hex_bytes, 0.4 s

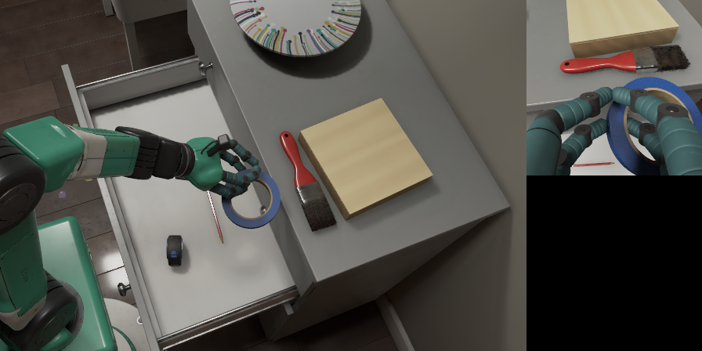R 70 958 450, 77 61 20, 26 -1 -97, 0, tips 19 -8 146, 18 5 146, -18 16 147, -18 -14 146. Camera 1964, 9 90 42, 99 -10 0

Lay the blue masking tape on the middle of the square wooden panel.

C457C7995A35816738FFF800800800800800800800800800800800800
